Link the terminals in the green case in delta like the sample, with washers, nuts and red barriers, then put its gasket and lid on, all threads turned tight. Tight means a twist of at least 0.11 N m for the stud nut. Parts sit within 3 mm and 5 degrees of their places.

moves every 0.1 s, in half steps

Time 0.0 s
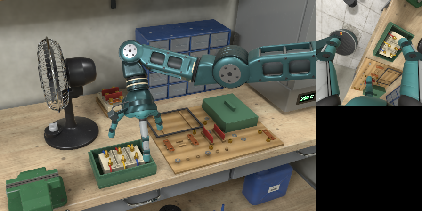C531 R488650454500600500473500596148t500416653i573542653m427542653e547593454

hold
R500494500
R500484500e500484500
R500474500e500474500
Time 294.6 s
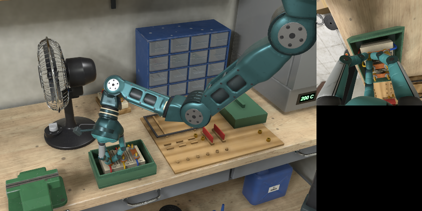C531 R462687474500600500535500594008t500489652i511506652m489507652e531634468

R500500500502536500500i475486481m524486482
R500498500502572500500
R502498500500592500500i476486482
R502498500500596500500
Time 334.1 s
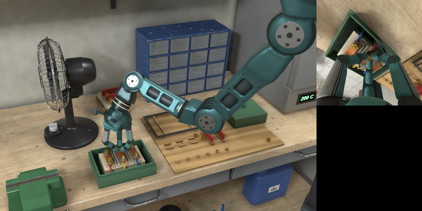C531 R469687489501600500589499545010t500487650i512507651m489506652e541640469

R500498500500608502500t500500499i500500499m499500500
R500498498500526502500t500499500i501500500
R500500498500438500500t500498500i501501500m499501500
R500502500500386500500t500498500i501501499m498501499
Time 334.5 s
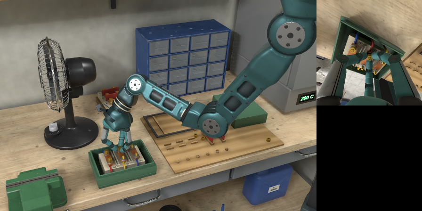C531 R469686489500600500590500544014t500485651i514508651m487507653e544642467

R500500502500374500500t500496502i502501501m503498500
R498500500500374500500t500496502i502501501
R498500500500382500500i502501501m502499500
R498498498498424500500t500504498i495497497m506496495
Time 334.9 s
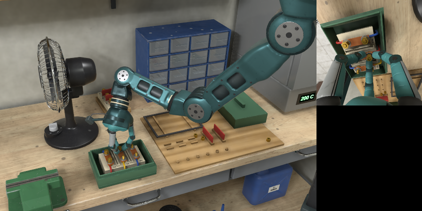C531 R469687489500600500527500596017t500481652i515509652m488507653e534634474

R498498500498478500500t500511495i487493493m513492491
R500500500500544500500t500514493i483490490m519489487
R500500500500594500500m518490488
R500498500500620500500t500506497i490494494m515491491
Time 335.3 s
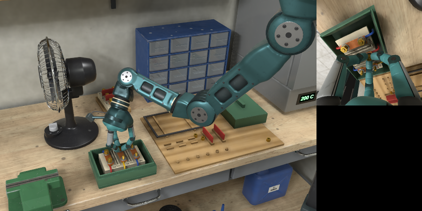C531 R469687489500600500561500579009t500487649i511506650m489506651e536636473

R500498500500626500500t500505498i491495495m512493493
R500498500500626500500t500502499i497498498m504498498
R500498500500608500500t500499500i501500500m499500500
R500498498500528502500m499501500
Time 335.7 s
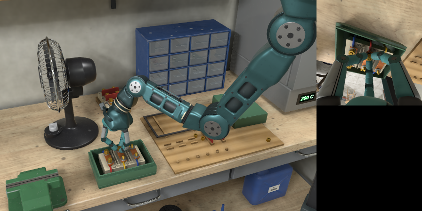C531 R469686489500600500599500513012t500486650i513507650m488507652e545643466

R500500498500438500500t500499500i501500500
R500500500500386500500
R498500502500374500500t500495502i504502502m501499500
R498500500500374500500t500498501i500500501m503499499
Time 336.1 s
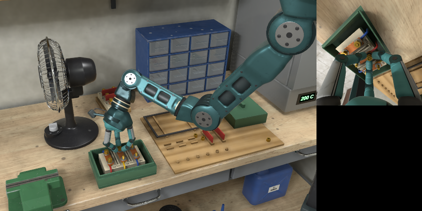C531 R469687489500600501562499578017t500482651i515509651m487508652e539639471

R500500500500382500500t500505499i492496497m510494495
R500498500498424500500t500512495i485491492m517490490
R498498500498476500500t500512494i485491490m517490488
R498498500500544500500t500508495i486492491
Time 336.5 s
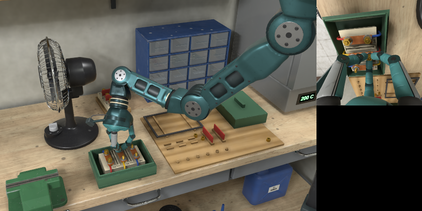C531 R469687489500600500526500597009t500487650i512507650m490506651e532632475

R498498500500594500500t500508496m516491489
R498498500500622500500
R498498500500626500500t500506497i490494494m512493493
R500498500502626500500t500502499i496498498m504498498
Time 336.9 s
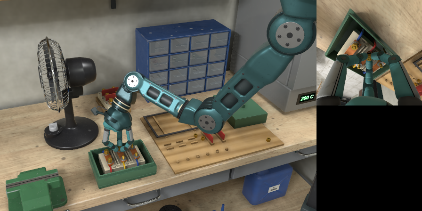C531 R469687489501600500589499545009t500487650i512507650m490506651e541640469

R498498500502608502500t500499500i501500500m499500500
R498498500500526502500t500499500
R500498500500436500500i501500500m500500499
R502500502500386500500
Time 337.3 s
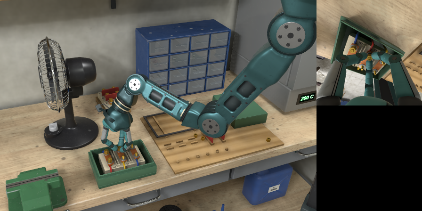C531 R469686489500600501590499544013t500485650i514508651m488507651e544642467

R500502502500376500500t500496502i502501501m499500501
R498502500498374500500t500502500i495497498m507496497
R500500498498382500500t500508497i488493494m514492493
R500498498498422500500t500512494i484491491m518489489
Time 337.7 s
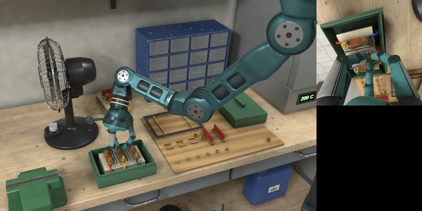C531 R469687489500600500528500596010t500486650i511507650m489506651e534634474

R498498498498476500500
R498498498500542500500
R500498498500594500500
R500498498500622500500
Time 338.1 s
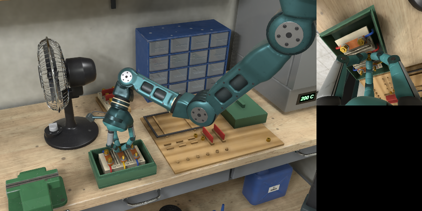C531 R469687489500600500561500579009t500486650i511506650m489506651e536636473

R500498498500626500500t500507497i490494494m512493493
R500498498500626500500t500502499i496498498m504498498
R498498498500608502500t500499500i501500500m499500500
R498498498500526502500t500499500m499501500
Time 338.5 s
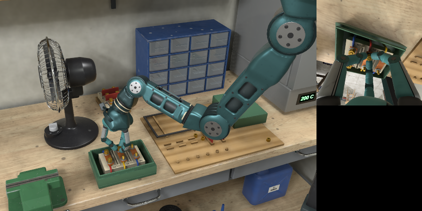C531 R469687489500600500599500513012t500485650i513507651m488507652e545643466

R500500500500438500500t500499500i501500500
R500500502500386500500
R498502502500374500500t500499502i503502502m501500501
R498500500500374500500t500499502m499501501
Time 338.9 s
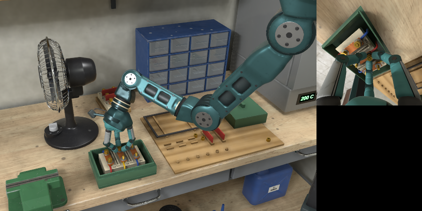C531 R469687489500600501562499578016t500484652i515509652m487508653e539639471

R500500500498382500500t500502499i495497498m506496497
R500498498498424500500t500508496i487492493m514492492
R500498498498476500500t500512493i482490489m518489488
R500500500500544498500
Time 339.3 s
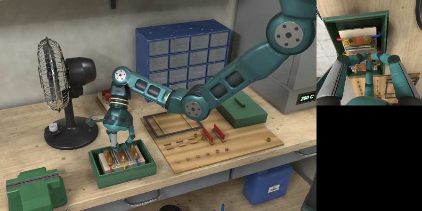C531 R469687489500600500526500597009t500487650i511506650m489506651e532633475

R500498500500586498500i486492491
R500496498500572500500t500506497i489494494m514492492
Rt500507496i487493492m515491490
R500498500500506502500t500508496i486492491m516491490
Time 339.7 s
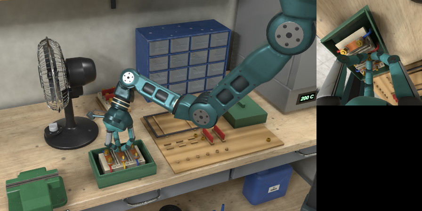C531 R469687489500600500561500579009t500487650i511506650m489506651e538637472

hold
R500498498500500500500t500504498i492495495m511494493
R500498498500508500500
R500498500500548500500
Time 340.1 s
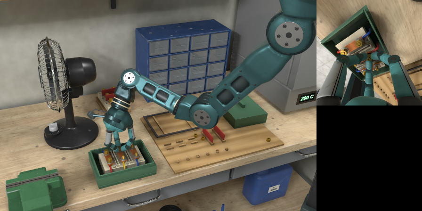C531 R469687489500600500566500575009t500487650i511507650m489506651e538638472

R500498500500594500500t500503498i493496496m508495495
R500498498500620500500t500501500i498499499m503498499
R500498498500608500500t500499500i501500500m499500500
R500498498500526500500i501501500
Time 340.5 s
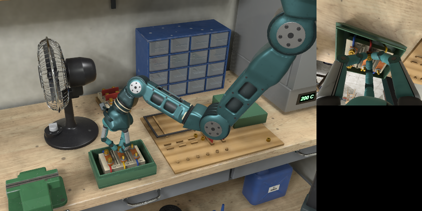C531 R469686489500600500599500513013t500485650i513508651m488507652e545643466

R500500500500436500500t500499500i501501500m499501500
R500502502500386500500t500499500
R498500502500376500500t500496502i503502502m501500501
R500500500500374500500t500496502m503498501
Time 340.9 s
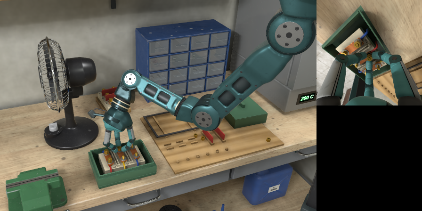C531 R469687489500600501562499578017t500483651i515509652m487508653e539639471

R500498500500382500500t500501500i498499499m504498498
R498498498498424500500t500508496i489494494m511494493
R498498500498478500500t500513494i483490490m516491489
R500500500500544500500t500511495i485491491m517490489
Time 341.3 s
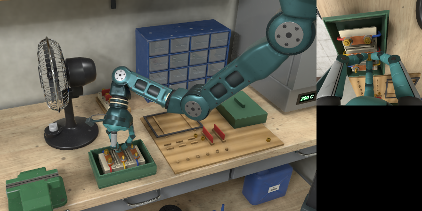C531 R469687489500600500527500596009t500487650i511506650m489506651e532632475

R500500500500594500500t500508496
R500498500500620500500t500504498i492496496m511494493
R500498500500626500500i493496497m509495495
R500500500500626500500t500501500i498499499m503498499
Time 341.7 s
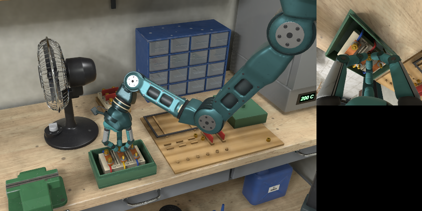C531 R469687489501600500589500545010t500487650i512507650m489506652e542640469

R500498500500610500500t500500499i500500499m499500500
R500500498500526500500t500499500i501500500
R500500498500436500500m499500499
R500502500500386500500
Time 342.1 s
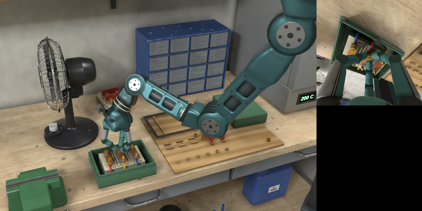C531 R469686489501600500590499544013t500485650i513508651m488507651e544642467

R500500502500376502500t500495503i503502502m501499501
R500500500500374500500t500496502m498501501
R498498500498382500500t500502499i495497498m506497497
R498498498498422500500t500511495i486492493m514492492
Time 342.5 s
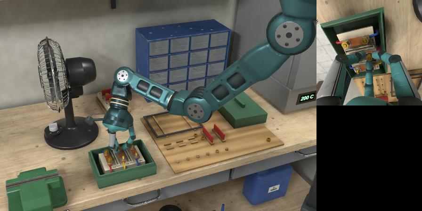C531 R469687489500600500527500596013t500484651i513507651m488507651e533634474

R498498500498478500500t500515493i482489489m518490489
R500500500500544500500t500510495
R500500500502596500500
R500498500502620500500t500505498i491495495m511494494
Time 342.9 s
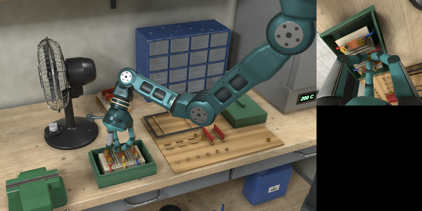C531 R469687489501600500561499579009t500487650i511506650m489506651e536636473

R500498500500624500500t500504498i492496496m509495495
R500500500500626502500t500502499i497498498m503498498
R500500500500610502500t500500499i500500499m499500500
R500500498500528502500t500499500i501500500
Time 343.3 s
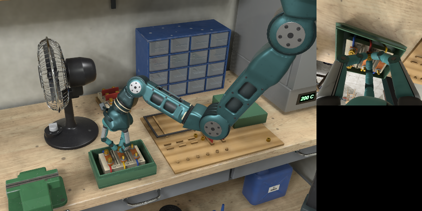C531 R469687489500600499599500513012t500486650i513507651m488507652e545643466

R500500498500436500500t500499500i501501500m499500500
R500500500500386500500t500499500
R498500502500374500500t500495502i503501501m500500501
R498500502500374500500m502499501
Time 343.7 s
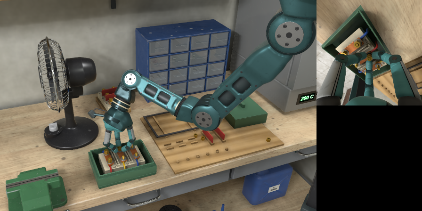C531 R469687489500600500562499578017t500482651i515509651m487508652e539639471

R498498500500382500500t500500501i498499499m503498498
R500498498498424500500t500508497i490494495m510494494
R500498498498476500500t500514494i483490491m516491489
R500500502500544500500t500511494i485491491m517490489
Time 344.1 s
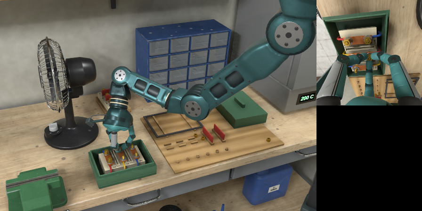C531 R469687489500600500526500597009t500487650i511507650m489506651e532632475

R500500500500596500500
R500498500500622500500t500506497i489494494m513492492
R500498500500624500500t500505498i491495495m511494494
R500498500502624500500t500502499i497498498m504498498
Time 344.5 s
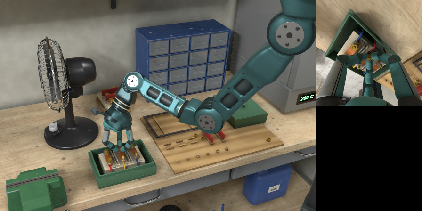C531 R469687489501600500589499546009t500487650i511507650m489506651e541640470

R500498500502610502500t500500499i500500499m499500500
R500498498500528502500t500499500i501500500m499501500
R500500498500436500500t500499500
R500500500500386500500
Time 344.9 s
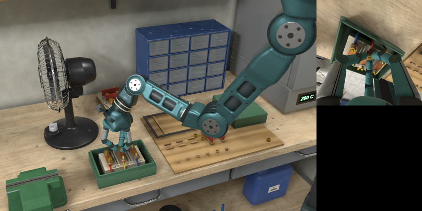C531 R469687489500600501590500544013t500485650i513508651m488507651e544642467

R500500502500374500500t500495502i504502502m500500501
R498500500498374500500t500498502i501500501m501499500
R498500500498382500500t500505499i493496497m509495496
R498498498498424500500t500512494i485491491m515491490
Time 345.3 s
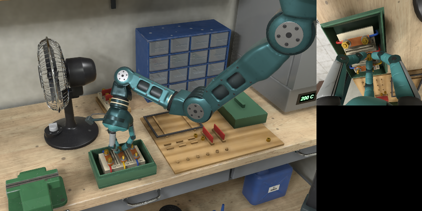C531 R469687489500600500527500596011t500486651i512507651m489507652e534634475

R498498500500478500500t500512494i484491491m517490489
R498498500500544500500
R498498500502594500500t500508496
R500498500502620500500
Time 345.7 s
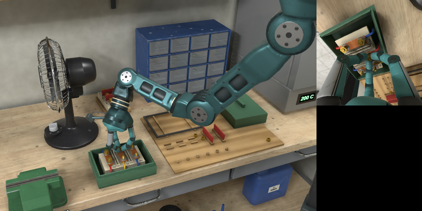C531 R469687489501600500561499579009t500487650i511507650m489506651e536636473

R500498500500626500500t500506497i490494494m512493493
R500498500500626502500t500502499i496498498m504498498
R500498500500618502500t500499500i501500500m499500500
R498498500502576502500t500499500m499501500
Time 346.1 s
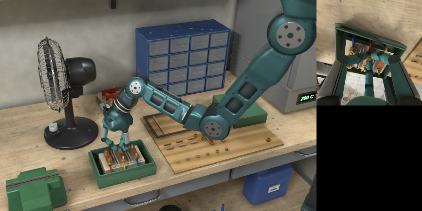C531 R469687489500600500600500508012t500486650i513507651m488507652e545643466

Rt500499500i501501500
R500500498500504500500m500500499
Ri500500499
R500500500500492500500
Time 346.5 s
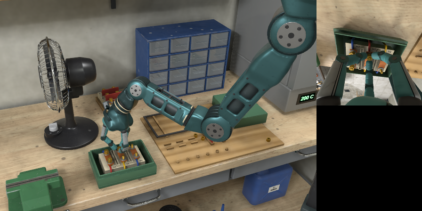C531 R469687489500600500600500503014t500485650i514508651m487508651e546643464

R500500500500452498500
R502500500500406498500t500501500
R500500500500380500500
R500500502498374500500t500496502i502501502m500500501
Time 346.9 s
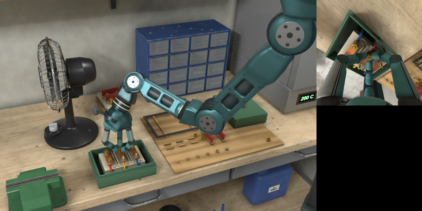C531 R469687489500600501578499563014t500485651i514508650m487508651e542641469

R498500502498374500500i504502502m501499502
R498500502498384502500
R498498498498424502500m504498501
R500498498500476500500t500502499i497498499m504498498
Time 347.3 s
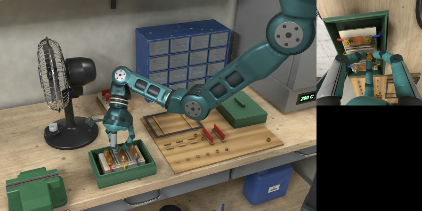C531 R469687489500600499523501597019t500481652i517510652m487507654e532632475

R500500500502544500500t500508496i489494495m511494493
R500500500500596500500t500513494i483490491m517490488
R500500500500620500500t500512494i485491491m518490488
R498498498500626500500t500508496i490494494m513492492
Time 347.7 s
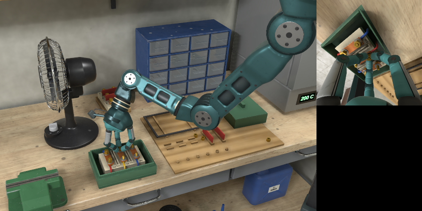C531 R469687489501600500577499564009t500487650i511506650m490506651e539638471

R498498498502626500500t500502499i497498498m504498498
R498498498500610502500t500499500i501501500m499500500
R500498500500526502500t500498500i502501500m499501500
R500498500500436500500t500498500m499501500
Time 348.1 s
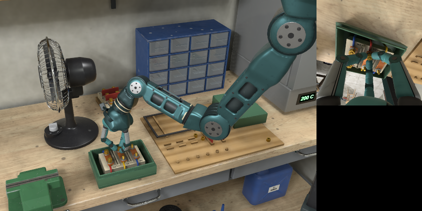C531 R469687489500600500597500525013t500485650i514508650m488507652e545643466

R500500502502386500500
R498500502500376500500t500498502i501501502m502499500
R498500500498374500500t500500502i504502502m499500500
R500500500498382500500t500501502
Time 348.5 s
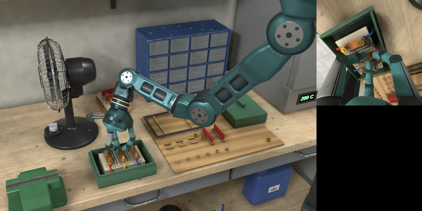C531 R469687489500600500544500590017t500483652i516509652m487508653e536636473

R500498500498422500500t500504501
R500500500498476500500t500505500
R500500500500544500500t500505500
R502500500500596498500
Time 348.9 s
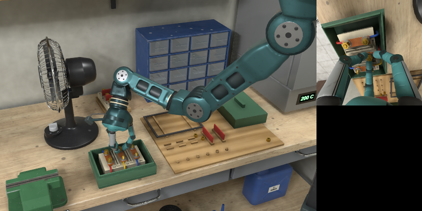C531 R469687489500600500543500591016t500487653i518510652m486508652e533634475

R502500500500620500500t500505497i494497497m506496497
R502500500500624500500t500506497i493496497m507496497
R502500502502626500500t500502499i499499500m502499499
R500500502502610500500t500499501i504502502m498501501
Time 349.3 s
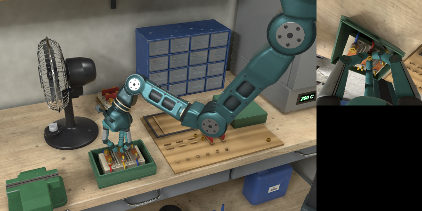C531 R469687489501600500597499526013t500487653i515508651m487507652e544642467

R500500500502528502500t500499500i505503501m497502500
R502500500500436500500t500498500i505503501m497502501
R502500502500386500500t500497499i504502500m496502500
R498500502498374500500t500503499i498499500m502499500
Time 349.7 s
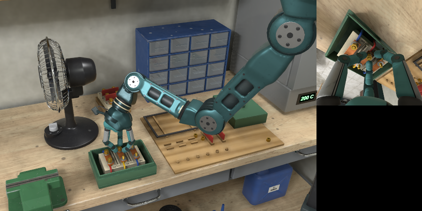C531 R469687489500600501578500562022t500484653i520511652m484509652e542641469

R498500500498374500500t500502499i496498500m504497500
R498498500500382500500t500501499
R500498498498424500500t500500499i496498500m504497500
R500498500498478500500i496498501m500500499
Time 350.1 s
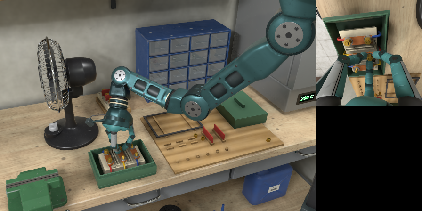C531 R469687489500600500523500597015t500485652i515509652m487508653e532632475

R500500502500544500500i496498500m500500499
R500500502502594500500i495497500
R500500500500620500500i495497500
R500500498500626500500t500504499i496497498m505497498
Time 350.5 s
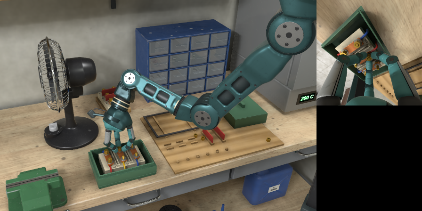C531 R469687489501600500577500564013t500485652i512507654m486508653e539638472

R501500496500626500500t500509496i489494493m512493494
R500500498502618502500t500511494i486492490m515492491
R500498498502576502500t500505497i492495494m508495495
R498498498502530502500t500496500i502501498m498501499
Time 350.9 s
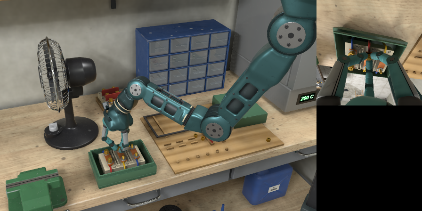C531 R469687489500600500600500503010t500486651i511507652m489507651e546643465

Rt500491501i508505500m492505501
Rt500490501i509505501m491505501
Ri508504501
Rt500498501i503502501
